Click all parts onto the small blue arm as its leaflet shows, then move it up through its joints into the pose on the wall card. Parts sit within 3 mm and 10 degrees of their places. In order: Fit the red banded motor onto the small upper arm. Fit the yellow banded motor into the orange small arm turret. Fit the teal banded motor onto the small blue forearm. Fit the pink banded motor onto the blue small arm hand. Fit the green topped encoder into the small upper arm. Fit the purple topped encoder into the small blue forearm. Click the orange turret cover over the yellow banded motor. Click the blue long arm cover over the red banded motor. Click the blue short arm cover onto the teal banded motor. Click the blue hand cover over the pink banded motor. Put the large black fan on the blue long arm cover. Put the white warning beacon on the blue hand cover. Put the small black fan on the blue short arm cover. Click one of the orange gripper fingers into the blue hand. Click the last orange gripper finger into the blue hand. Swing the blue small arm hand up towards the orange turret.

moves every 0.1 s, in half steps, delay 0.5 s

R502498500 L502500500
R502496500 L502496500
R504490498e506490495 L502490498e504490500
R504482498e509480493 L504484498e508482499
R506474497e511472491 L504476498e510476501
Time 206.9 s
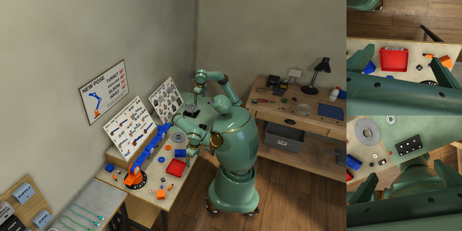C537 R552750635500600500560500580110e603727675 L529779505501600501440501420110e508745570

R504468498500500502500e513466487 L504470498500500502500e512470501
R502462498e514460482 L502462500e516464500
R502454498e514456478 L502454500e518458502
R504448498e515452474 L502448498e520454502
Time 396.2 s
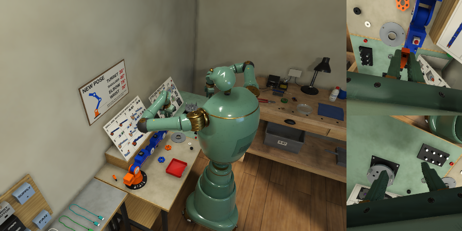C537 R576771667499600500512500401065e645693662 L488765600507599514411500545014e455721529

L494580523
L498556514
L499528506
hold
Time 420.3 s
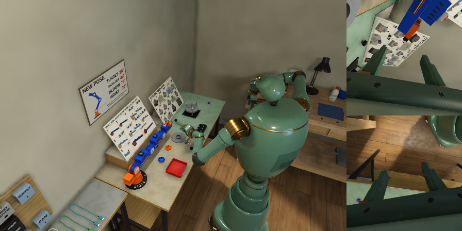C537 R657771637499600500494500400065e724693619 L507795610426508566475404484066e543773506

hold
L500498500500500500500
hold
L489500505
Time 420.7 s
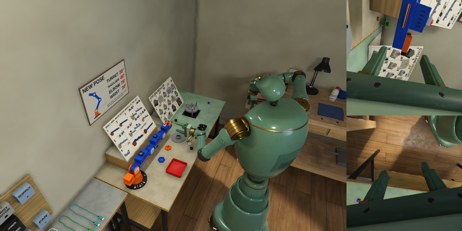C537 R657771637499600500494500400065e724693619 L503798610411501546499400499066e550775517

L469502511
L454502519
L448502522500498500500
L446502522
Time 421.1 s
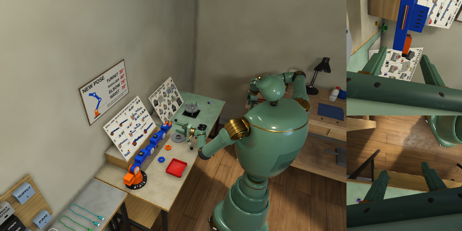C537 R657771637499600500494500400065e724693619 L503798610411500545500400500066e550775517

L446504520
L450502520
L456502519498500500500
L469502513
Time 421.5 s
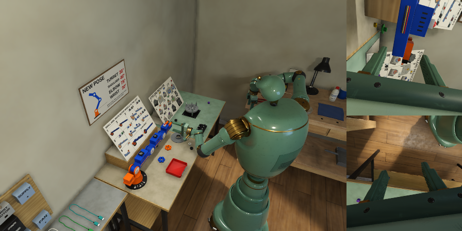C537 R657771637499600500494500400065e724693619 L494799614410500544500400500066e548772523

L486500504
hold
hold
L500500500
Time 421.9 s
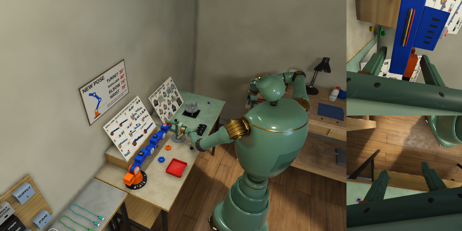C537 R657771637499600500494500400065e724693619 L483799619410500544501400500066e547767532

hold
L500498500500500500460
L500498500500500500460
L500498498500500500460
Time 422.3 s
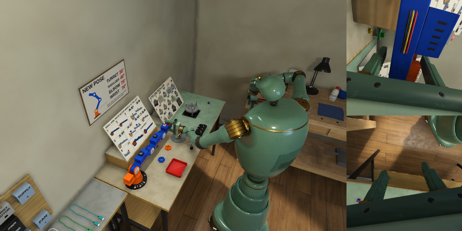C537 R657771637499600500494500400065e724693619 L481799619410500544500400500066e546766533

L500498498500500500460
hold
hold
hold
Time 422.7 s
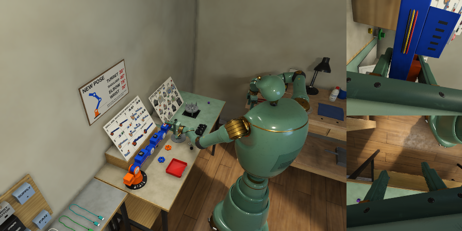C537 R657771637499600500494500400065e724693619 L481800619410500544500400500040e546766533

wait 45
L500494498502500500500
L500472496510500497500
L499446494519500492500
L497422488529500487500
L494408483532500484500
L489404475534500484500e469496453
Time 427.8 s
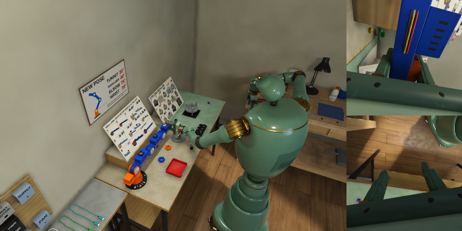C537 R657771637499600500494500400065e724693619 L481799619410500544499400499040e546766533

L485406472534500484500e469494457
L482408466533500486500e473494461
L480410462533500486500e478492462
L479412458531500487500e480490464
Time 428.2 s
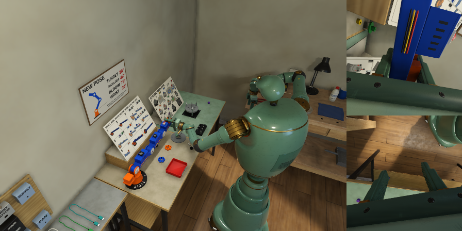C537 R657771637499600500494500400065e724693619 L481785618410501544489403479040e542767524

L477412454531498489500e480490464
L477414452529498489500
L476414450529498489500
L476414448529498489500
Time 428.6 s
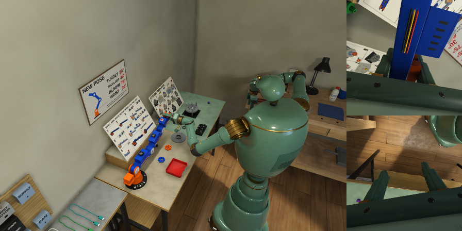C537 R657771637499600500494500400065e724693619 L478766611410501544476414455040e536766515

L476416446529498489500
L474420445529498489500e483486470
L472422443531498489500e483484470
L471424441531498489500e487486471
